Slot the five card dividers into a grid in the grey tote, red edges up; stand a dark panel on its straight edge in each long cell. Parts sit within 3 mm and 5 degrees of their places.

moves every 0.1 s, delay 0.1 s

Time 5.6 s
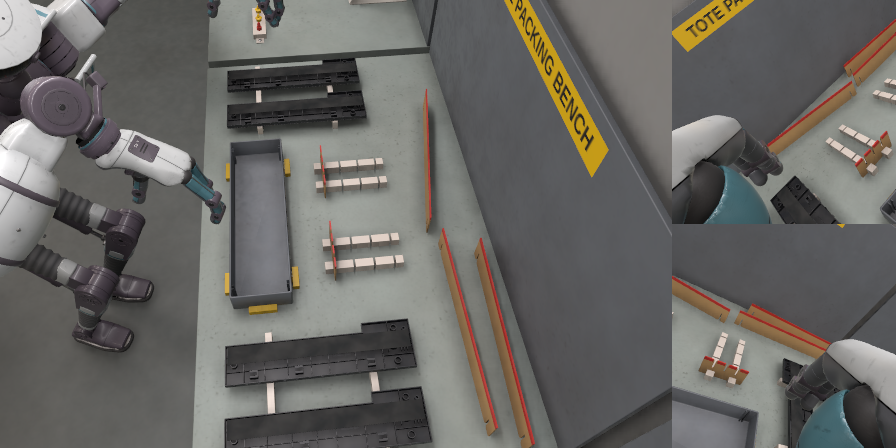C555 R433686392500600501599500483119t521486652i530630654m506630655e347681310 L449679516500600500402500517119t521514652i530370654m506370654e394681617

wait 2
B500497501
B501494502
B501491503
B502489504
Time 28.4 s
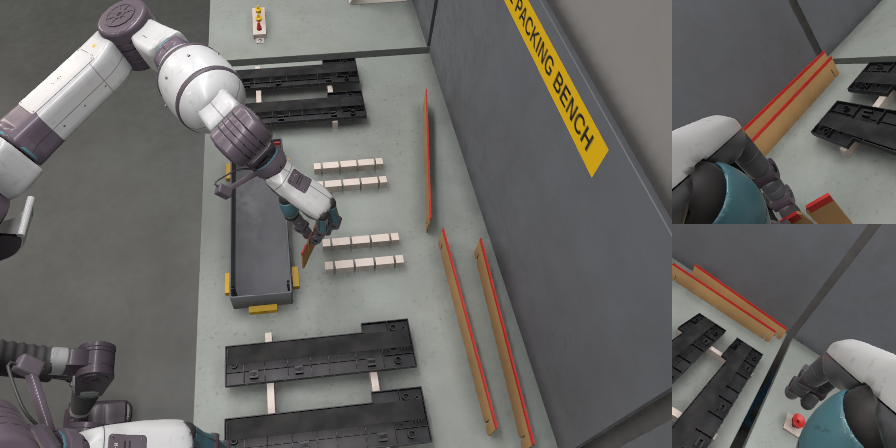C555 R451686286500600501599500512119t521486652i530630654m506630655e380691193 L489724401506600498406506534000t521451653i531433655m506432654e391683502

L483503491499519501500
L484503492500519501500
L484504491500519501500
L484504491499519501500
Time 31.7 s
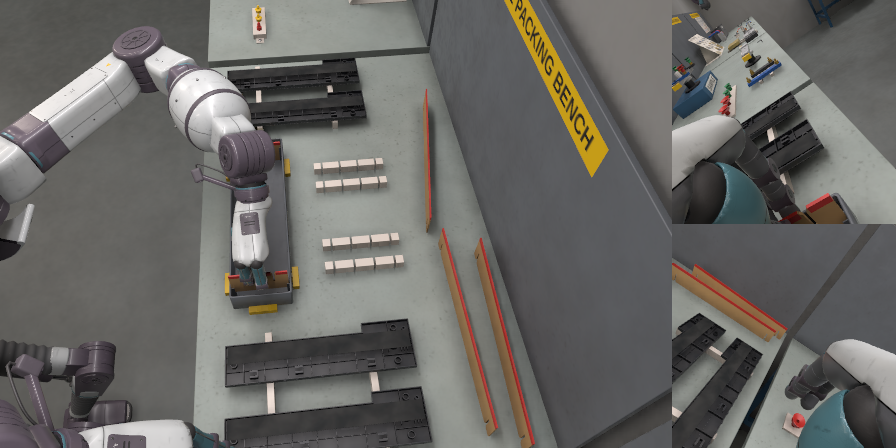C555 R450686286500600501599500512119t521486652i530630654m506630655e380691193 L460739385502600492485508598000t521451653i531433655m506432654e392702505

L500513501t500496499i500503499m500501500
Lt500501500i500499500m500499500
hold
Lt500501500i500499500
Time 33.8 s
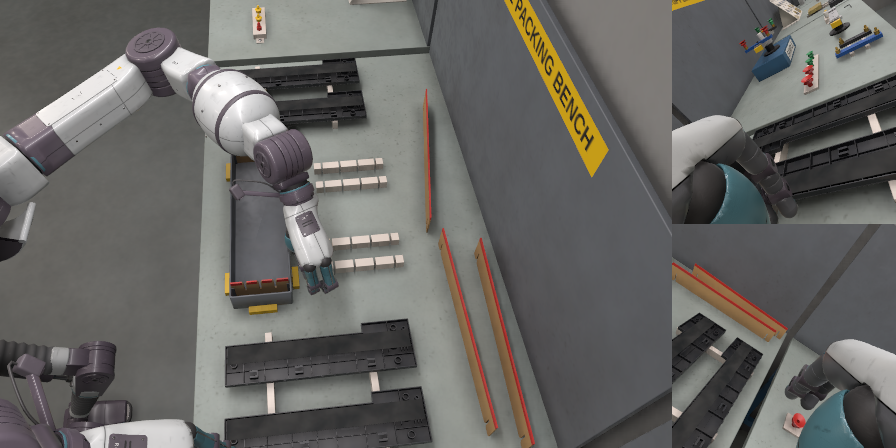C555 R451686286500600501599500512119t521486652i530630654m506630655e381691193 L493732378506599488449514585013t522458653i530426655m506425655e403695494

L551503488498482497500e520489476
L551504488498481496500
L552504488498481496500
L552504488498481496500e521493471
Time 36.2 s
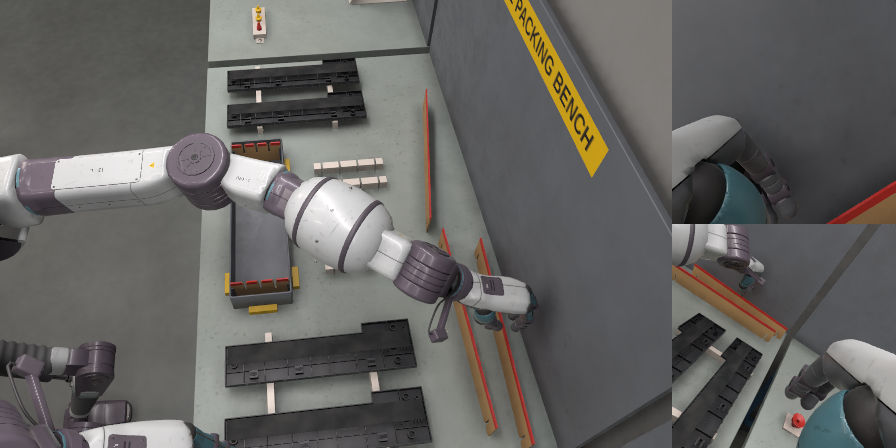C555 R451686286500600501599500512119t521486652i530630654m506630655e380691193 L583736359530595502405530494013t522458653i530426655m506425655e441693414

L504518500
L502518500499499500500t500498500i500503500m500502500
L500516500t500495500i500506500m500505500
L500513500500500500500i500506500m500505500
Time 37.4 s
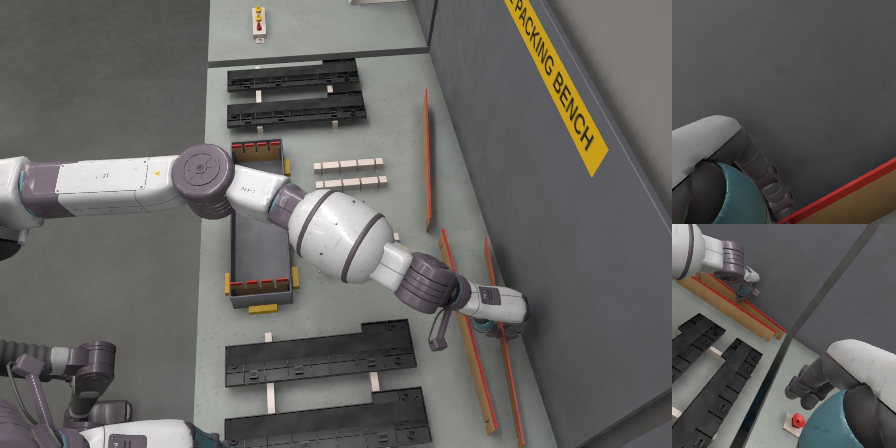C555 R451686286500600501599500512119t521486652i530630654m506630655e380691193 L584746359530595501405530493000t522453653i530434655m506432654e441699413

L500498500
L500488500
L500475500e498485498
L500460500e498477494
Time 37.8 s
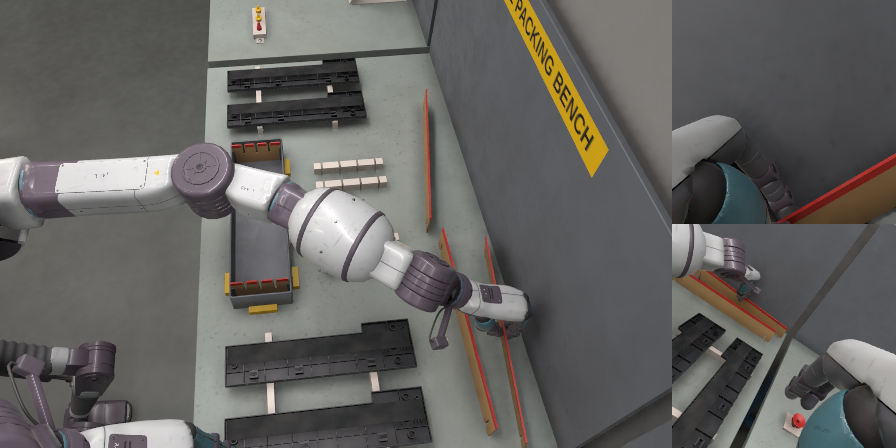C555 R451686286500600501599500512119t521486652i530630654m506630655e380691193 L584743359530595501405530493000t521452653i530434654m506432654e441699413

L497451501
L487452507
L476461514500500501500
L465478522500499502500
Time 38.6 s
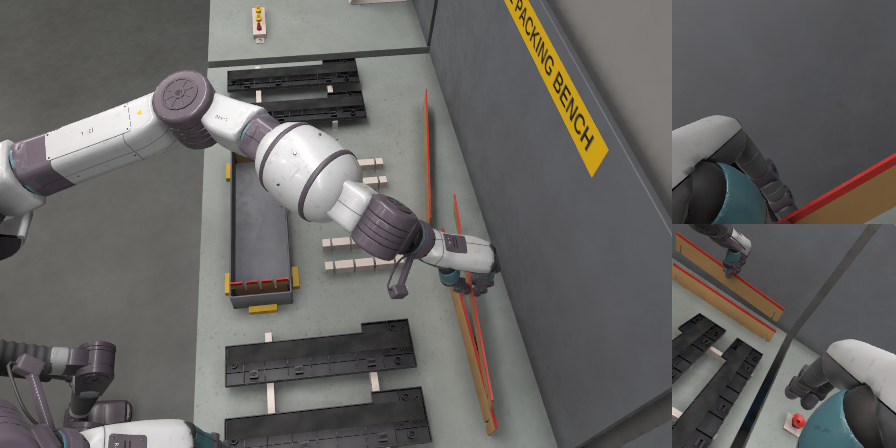C555 R451686286500600501599500512119t521486652i530630654m506630655e380691193 L564720369528596502404528492000t521452653i530434654m506432654e433679440

L451503527500500505500e478492548
L452502527499500505500e476490545
L452502527e475492543
L452500527500499504500
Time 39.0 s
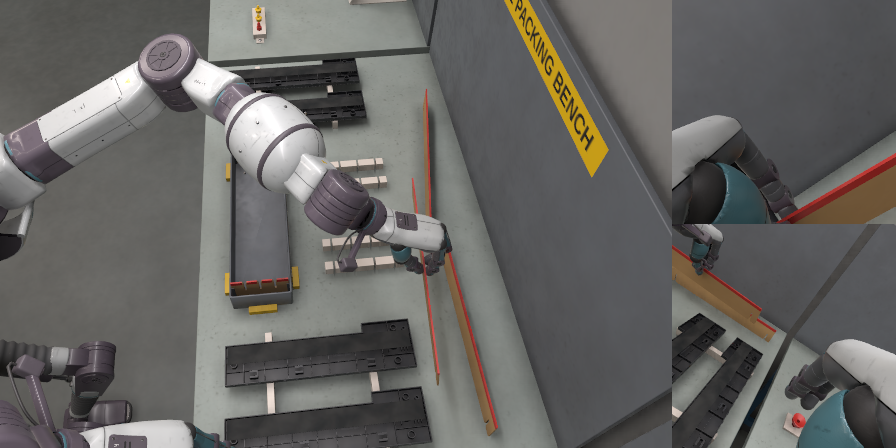C555 R451686286500600501599500512119t521486652i530630654m506630655e380691193 L541721382524597501403524491000t521452653i530434654m506432654e423675461

L451502527500499505500
L452501526500500505500t502486496e473497536
L452502527500500504500e471497535
L452502527499499504500e468498536
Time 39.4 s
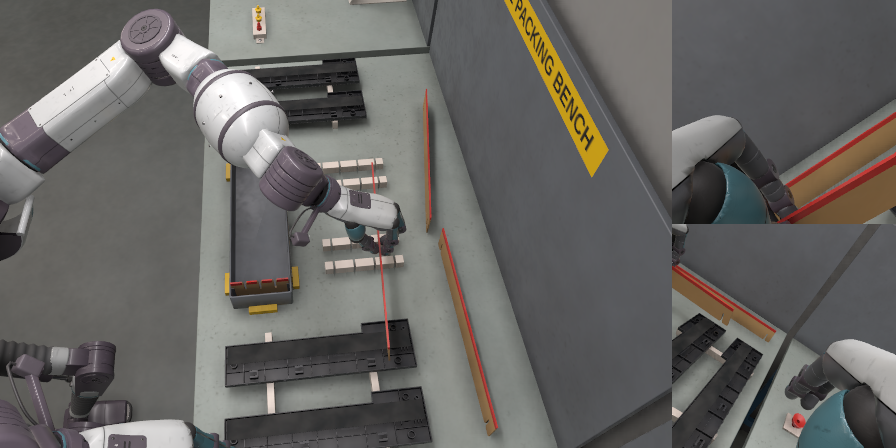C555 R451686286500600501599500512119t521486652i530630654m506630655e380691193 L523721392520598501403520491000t521452653i530434654m506432654e412673478

L452501527499499504500e468501534
L452501527500500504500e467501532
L452502526500500505500e466502531
L452501526e466510531
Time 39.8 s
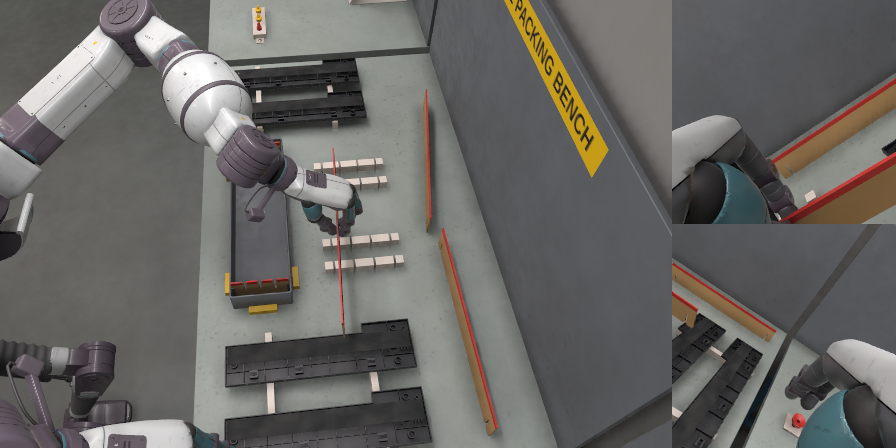C555 R451686286500600501599500512119t521486652i530630654m506630655e380691193 L500721404516599501402516490000t522452653i530434655m506432654e397674493

L452502526500499504500e468521531
L452503528500499505500e465519530
L452502527e461511527
L452500526500500504500e460515527
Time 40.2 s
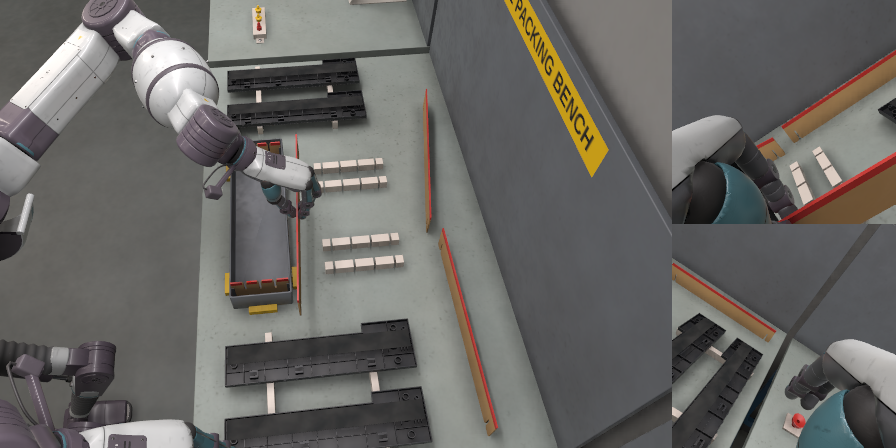C555 R451686286500600501599500512119t521486652i530630654m506630655e380691193 L479722416512599501401512489000t522452653i530434655m506432654e382680507

L452501526500500504500e461522525
L453502527500499504500e458518523
L455503526500499504500e457514520
L465504520e465511514
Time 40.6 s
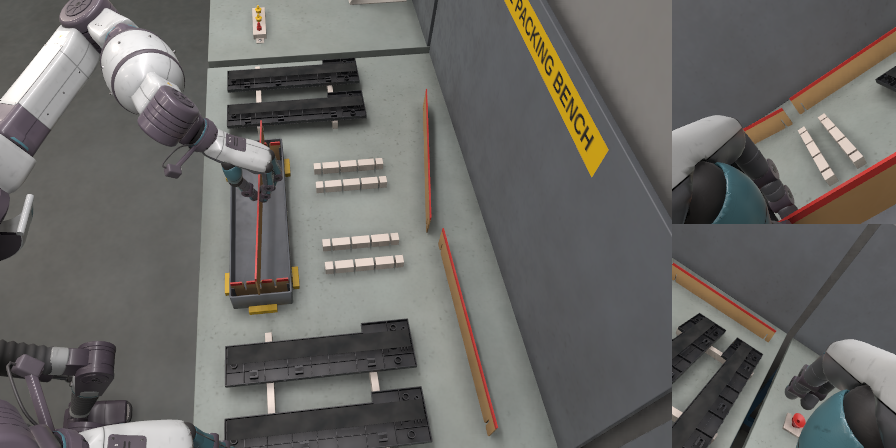C555 R451686286500600501599500512119t521486652i530630654m506630655e380691193 L458722426509600500401509489000t522452653i530434655m506432654e364687517

L476507513500500503500e475508510
L489506506
hold
hold
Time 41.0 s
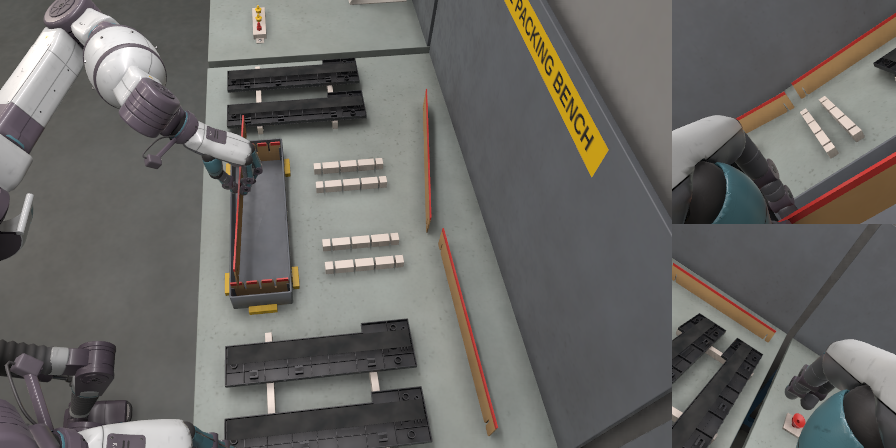C555 R450686286500600501599500512119t521486652i530630654m506630655e380691193 L450724431507600500401507489000t522452653i530434655m506432654e353691522

L500500500
L499500500
L499503500501498499500
L499507500502497498500
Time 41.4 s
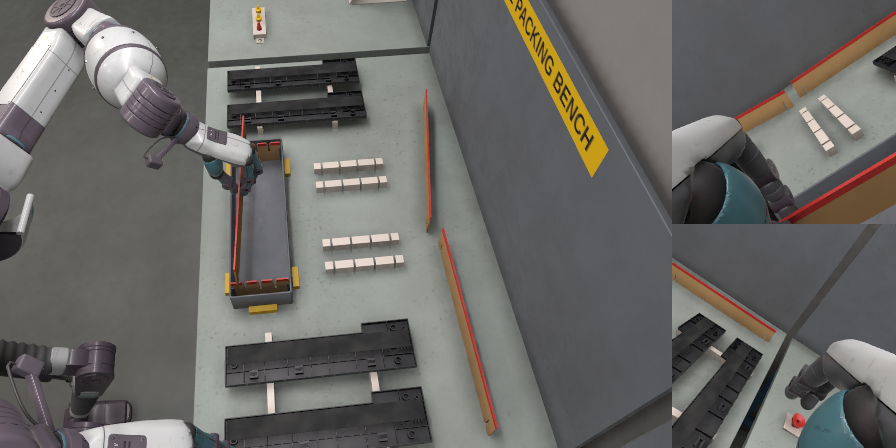C555 R451686286500600501599500512119t521486652i530630654m506630655e380691193 L450725431506600500401506488000t522452653i530434655m506432654e353691521

L499512499502497498500
L499515499t503486495m500505498
L499519500501499499500
L499522500
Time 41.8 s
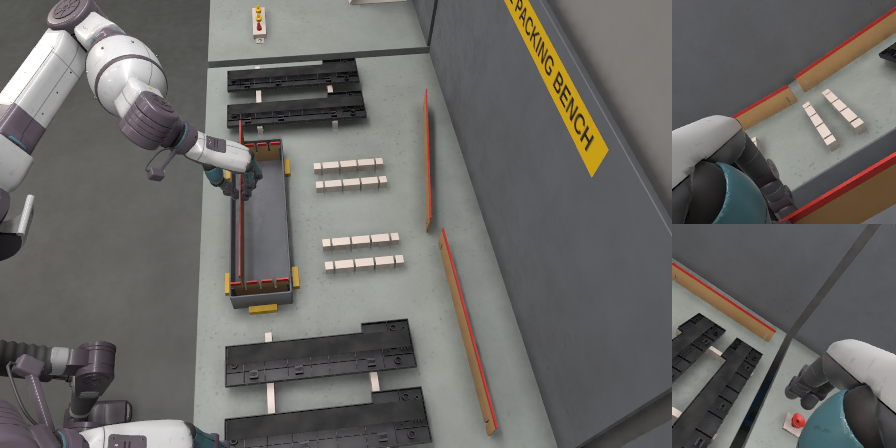C555 R451686286500600501599500512119t521486652i530630654m506630655e380691193 L449730431508600503402509485000t522452653i530434655m506432654e354692521

L499522500
L500518500
L500510500
hold
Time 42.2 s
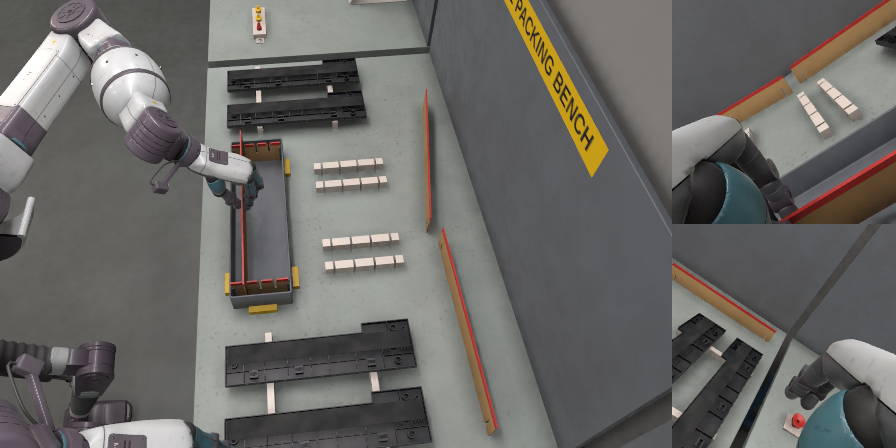C555 R451686286500600501599500512119t521486652i530630654m506630655e380691193 L449739431509600503402509485000t522452653i530434655m506432654e354695522

hold
L500506500e499498500
L500513500
L500516500
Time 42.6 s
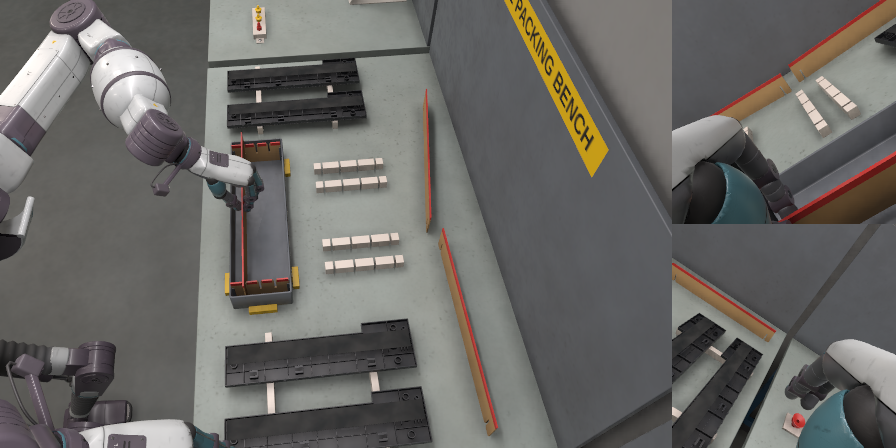C555 R451686286500600501599500512119t521486652i530630654m506630655e380690193 L449740431509600504402509485000t522452653i530434655m506432654e354696522

L500515500t502489497i500507498m500503499
L500509500t501496499i500502499m500501499
Lt500501500i500500499m500499500
L500500500i500499500
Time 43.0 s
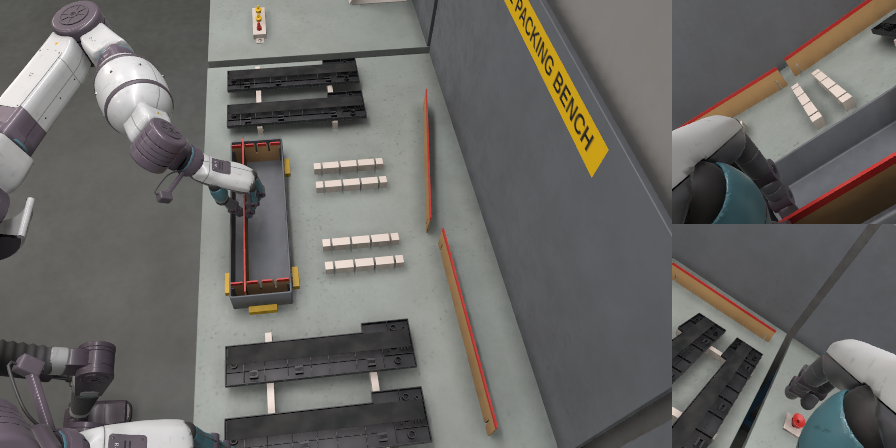C555 R451686286500600501599500512119t521486652i530630654m506630655e380690193 L449745431509600503402509485000t522452653i530433655m506432655e354697522

Lt500501500m500499500
Lt500501500i500499500m500499500
Lt500503500i500497500m500497500
Lt500506500i500493500m500495500
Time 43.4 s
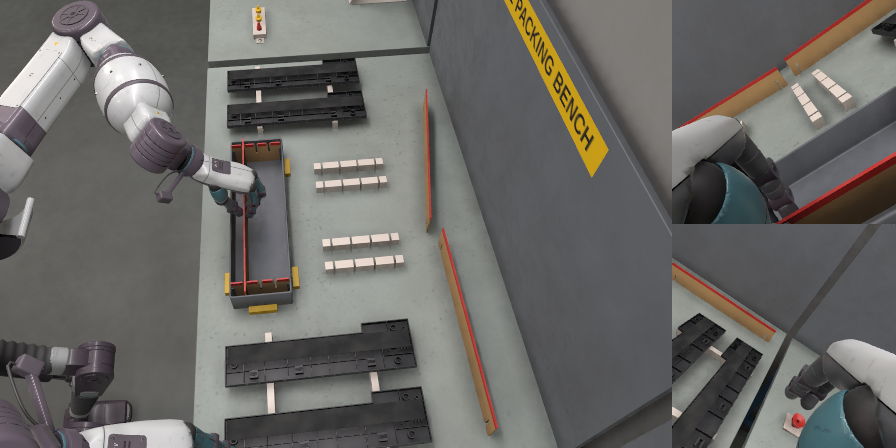C555 R451686286500600501599500512119t521486652i530630654m506630655e380690193 L449745431509600503402509485003t522454653i530432655m506430655e354697522

Lt500504500
Li500497500
hold
L500492500
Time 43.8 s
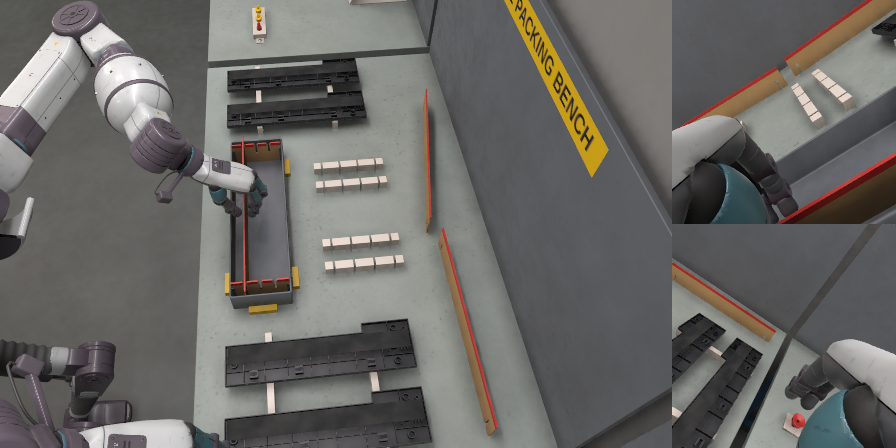C555 R451686286500600501599500512119t521486652i530630654m506630655e380690193 L449745431509600503402509484012t522458653i530426655m506426655e354697522

L501480500
L509470504
L521465509500501500500
L534475515500502501500e509491496
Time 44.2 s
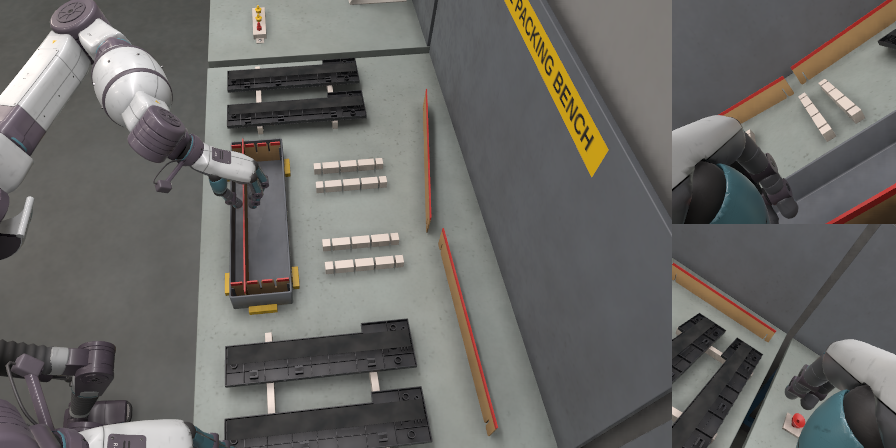C555 R450686286500600501599500512119t521486652i530630654m506630655e380690193 L452736432509600503402510485012t522459653i530426655m506426655e354695522

L545491519500503501500e511493496
L550502522499503500500e513498495
L551504523499503499500
L550504523500503499500
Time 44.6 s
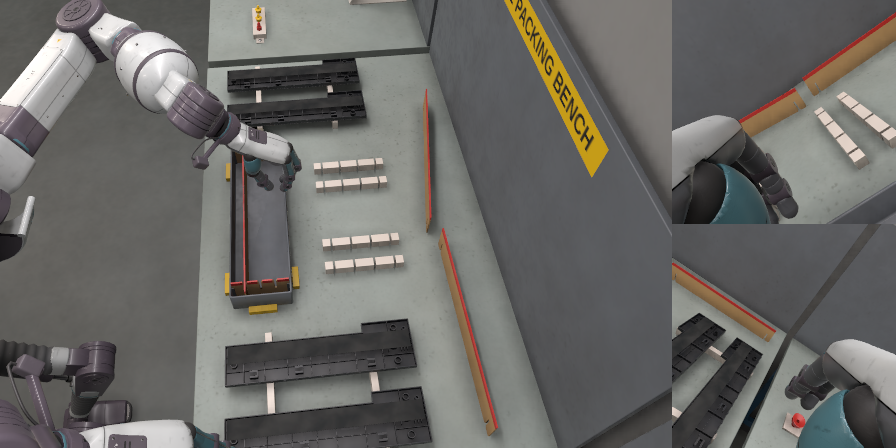C555 R451686286500600501599500512119t521486652i530630654m506630655e381691193 L471732441507600502401508489012t522459653i530426655m506426655e359693520

L550504523500503499500
L551504522500503499500e521498491
L552505522500502500500
L551503522500502499500
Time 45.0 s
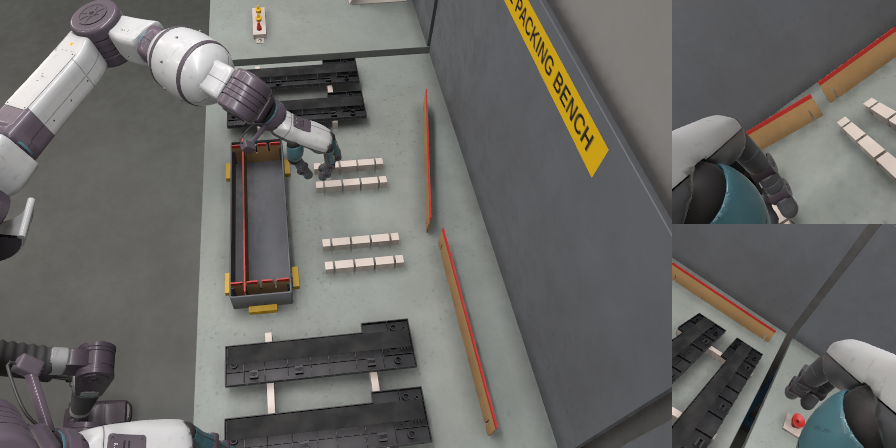C555 R451686286500600501599500512119t521486652i530630654m506630655e380691193 L492733450507600501400507493012t522459653i530426655m506426655e368693517

L551504523500503499500
L551504523500503499500e527500487
L551505522500503499500e529498483
L551504522500503499500
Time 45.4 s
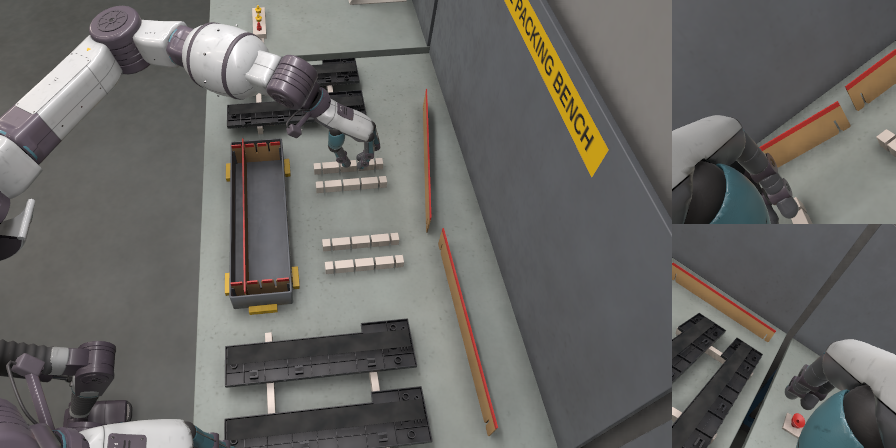C555 R451686286500600501599500512119t521486652i530630654m506630655e380691193 L514734460506600500400506498012t522459653i530426655m506426655e380693511

L551505523500502499500
L551505523501502499500
L551505522501503499500e536505472
L551504522500503499500e538502467
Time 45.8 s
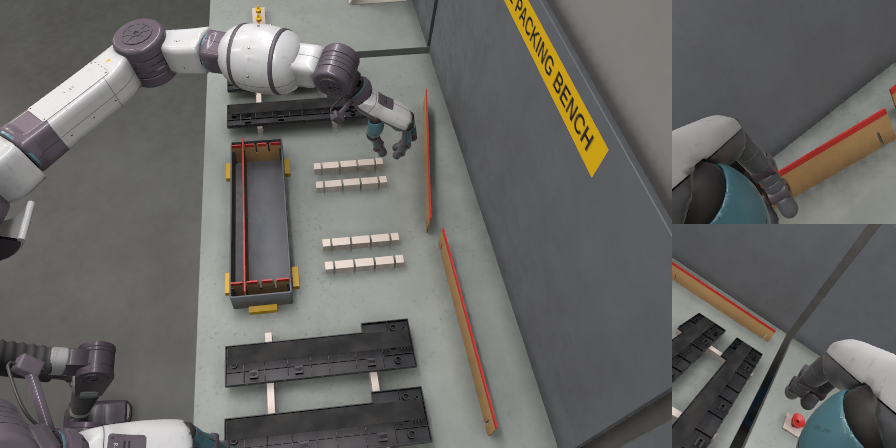C555 R451686286500600501599500512119t521486652i530630654m506630655e380690193 L536736470506600500400506502012t522459653i530426655m506426655e394695502

L550504522500502499500
L542503518501502499500
L531503513
L518502508
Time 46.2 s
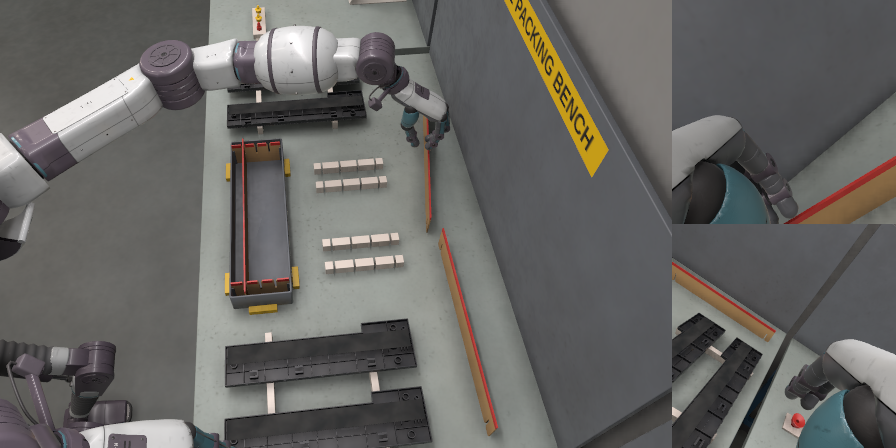C555 R451686286500600501599500512119t521486652i530630654m506630655e380690193 L555737478505600498400505506012t522459653i530426655m506426655e412697486

L507501503501500499500
hold
hold
hold
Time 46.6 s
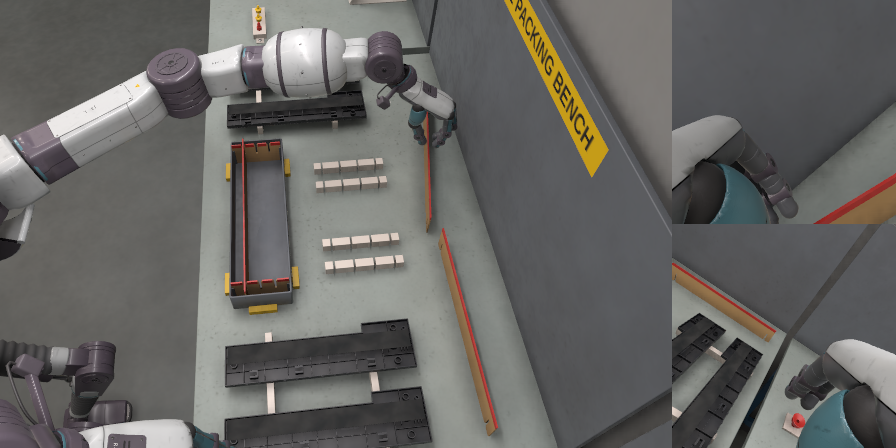C555 R450686286500600501599500512119t521486652i530630654m506630655e380690193 L558737479506600499400506506012t522459653i530426655m506426655e416697480

hold
L501508500
L501517499t500497500i500502500m500502500
L501521499t500494500i500506500m500505500
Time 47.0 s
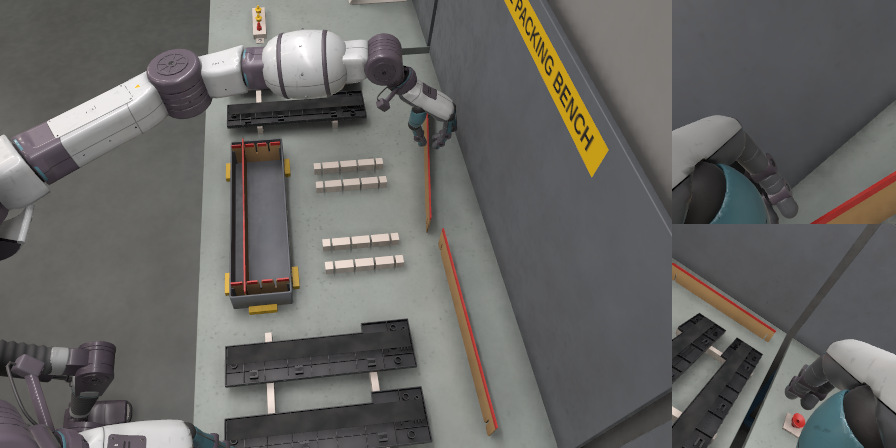C555 R450686286500600501599500512119t521486652i530630654m506630655e380690193 L558740479506600499400506506012t522458653i530426655m506426655e416698480

L501518500m500505500
L500510500t500495500i500506500m500506500
Lt500495500i500505500m500506500
Lt500498499i500502499m500501499
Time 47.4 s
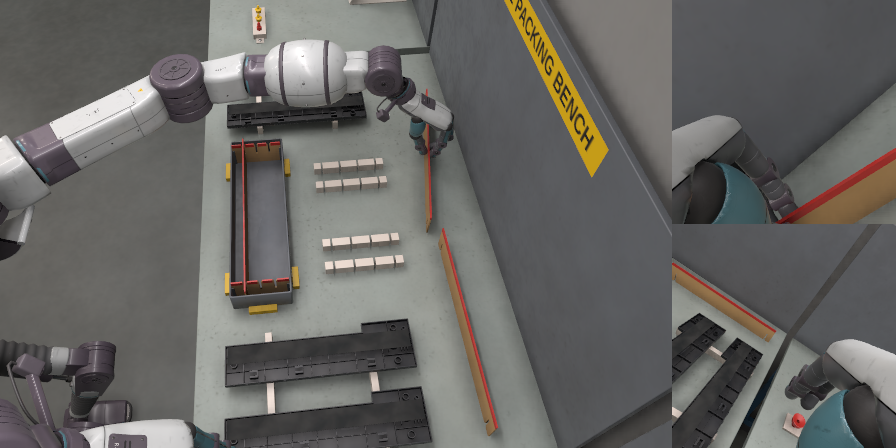C555 R451686286500600501599500512119t521486652i530630654m506630655e380691193 L558746479506600499400506506001t522453654i530432655m506432655e416702481

L500500500t501492497i499505497m500501498
Lt501487495i499508496m500502497
L500500500t501486495i499509497m500504498
Li500509497
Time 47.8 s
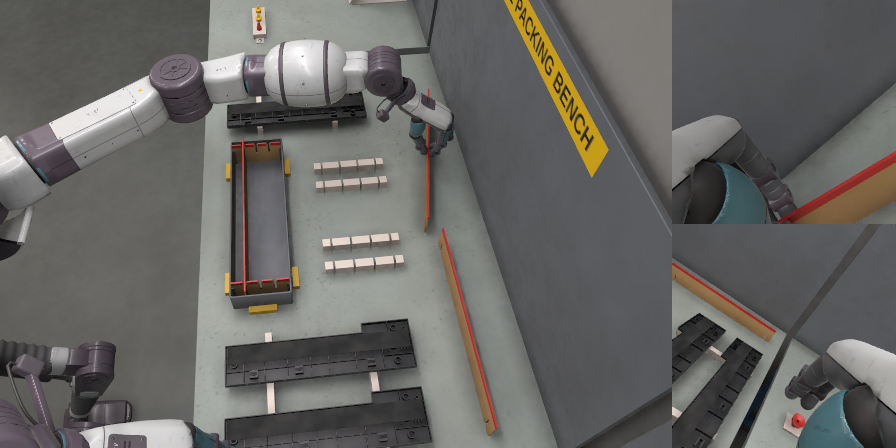C555 R451686286500600501599500512119t521486652i530630654m506630655e380691193 L558746479506600499400506506000t521451653i530433654m506432654e416702481

hold
hold
hold
L500489500
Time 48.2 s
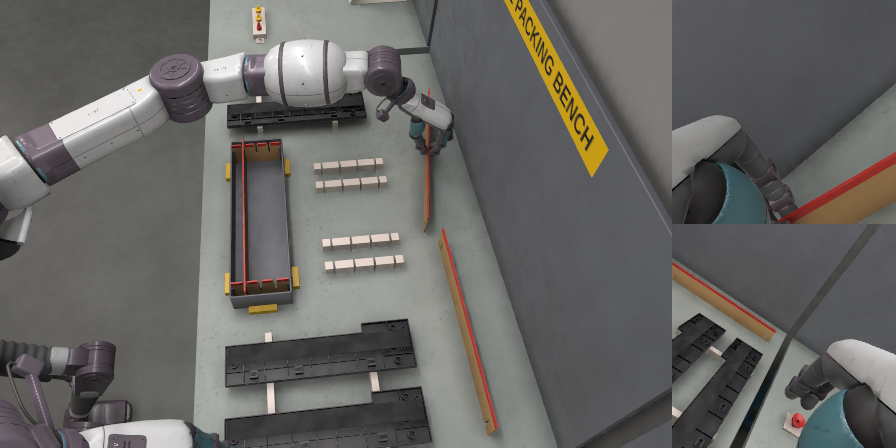C555 R451686286500600501599500512119t521486652i530630654m506630655e380691193 L558746479506600499400506506000t521451653i530433655m506432654e416702481

L500476500e501487497
L500461500e501479494
L498453499e502477493
L490452495e492477504
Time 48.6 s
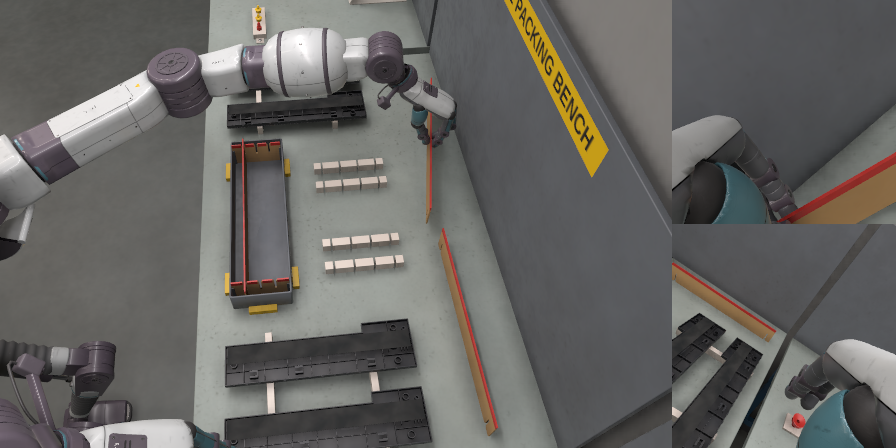C555 R451686286500600501599500512119t521486652i530630654m506630655e380691193 L558734479506600499400506506000t521451653i530433655m506432654e417697480

L479460490500499500500e481479519
L466476486499498500500e469485534
L456490481499498500500
L451501479499498500500
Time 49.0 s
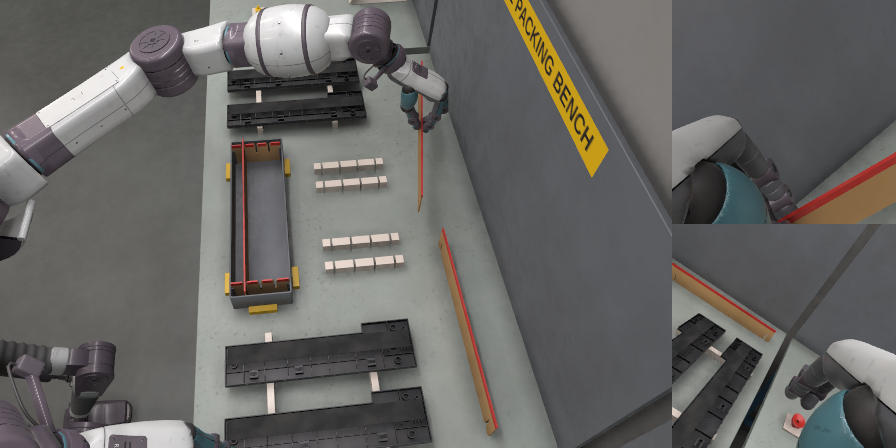C555 R451686286500600501599500512119t521486652i530630654m506630655e380690193 L548720474507600499400507504000t521451653i530433655m506432654e409688487

L452502478499498500500
L452502477499498501500e465498528
L452502477499498502500e468496523
L451501477499498502500e469499521
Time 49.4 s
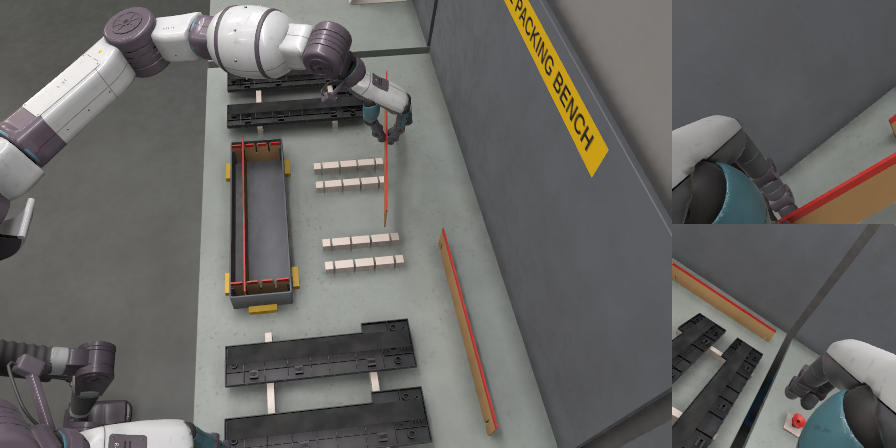C555 R451686286500600501599500512119t521486652i530630654m506630655e380691193 L530721466508600500400508501000t521451653i530433655m506432654e392688502

L451501478499498501500e471501519
L452501478499498501500e472501517
L452502478499498501500e474498514
L452502477499498502500
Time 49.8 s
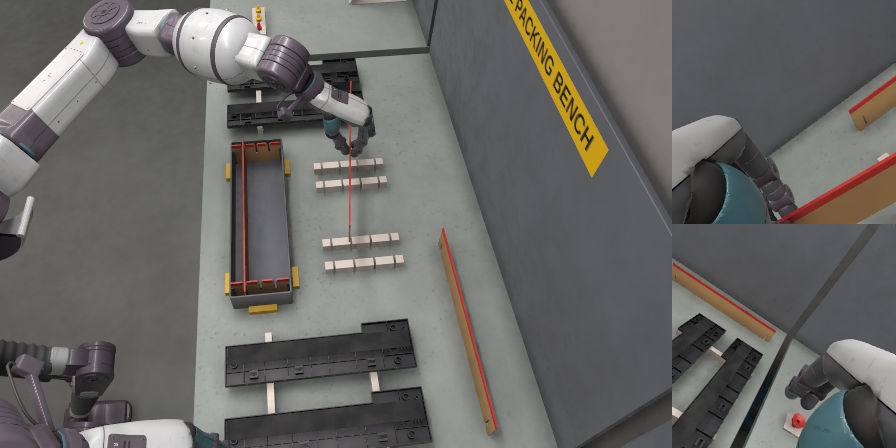C555 R451686286500600501599500512119t521486652i530630654m506630655e380690193 L506721455508600500400508497000t521451653i530433655m506432654e379688511

L452501477499498502500
L452501478500498501500
L452502478500498501500e478500510
L452501478500498501500e480498508
